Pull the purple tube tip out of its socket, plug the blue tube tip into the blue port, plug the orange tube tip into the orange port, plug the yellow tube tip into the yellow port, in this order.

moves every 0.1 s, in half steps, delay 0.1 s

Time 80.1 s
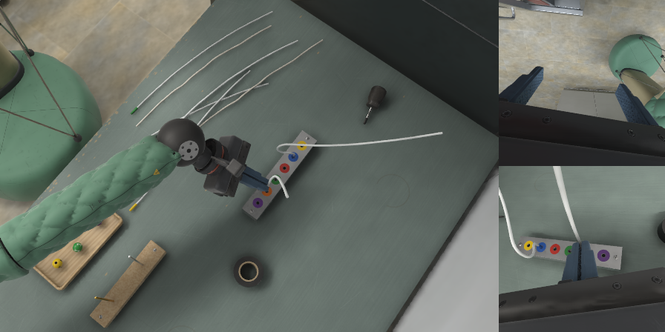C573 R512766320574564480472503404002e362728266 L440705510500600500430500428110e453649387

hold
hold
R497498499
R497502499
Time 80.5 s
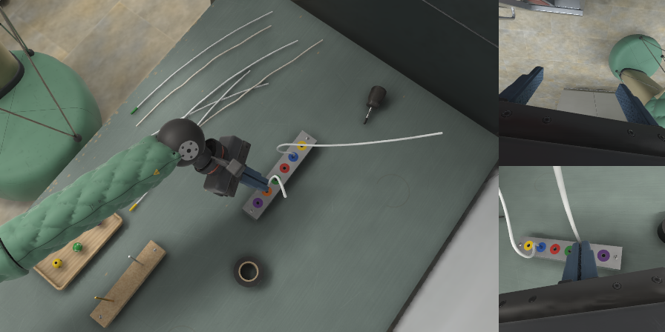C573 R512766320574564480472503404002e362728266 L440705510500600500430500428110e453649387

R496506500
R496510502
R498508501
R497506499
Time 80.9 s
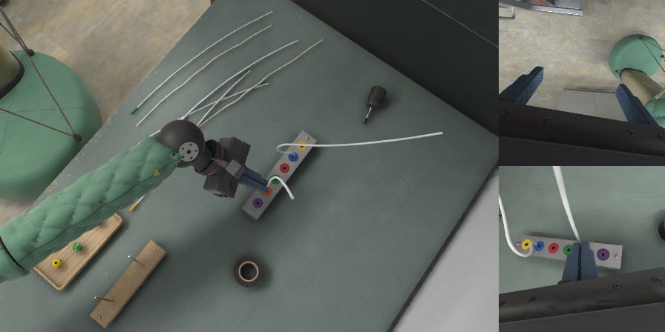C573 R512768320574564480472503404002e362729267 L440705510500600500430500428110e453649387

R496504500
R496504502
R498508501
R497514499
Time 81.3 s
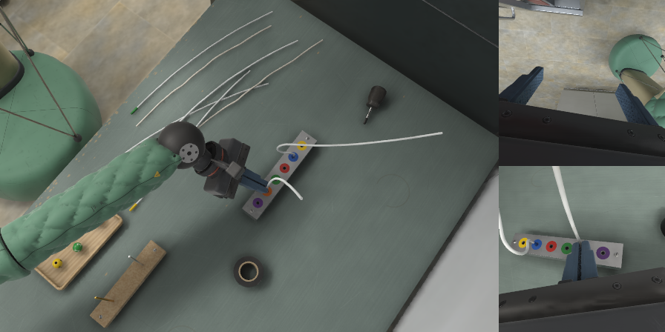C573 R512770320574564480472503404002e362730267 L440705510500600500430500428110e453649387

R497516499
R498520501
R498522501
R498522501e506514508
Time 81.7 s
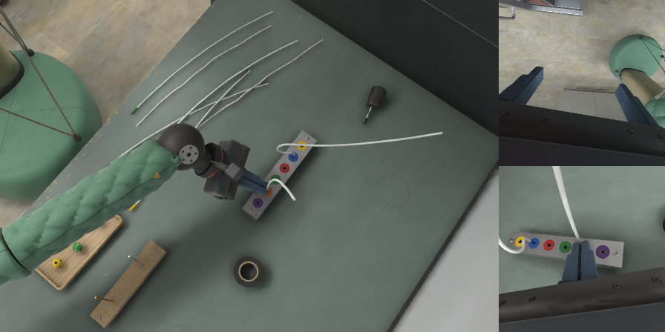C573 R512773320575563480472503404002e362733267 L440705510500600500430500428110e454650387

R498518501e509510509
Re505506507
R497514499
R497512499
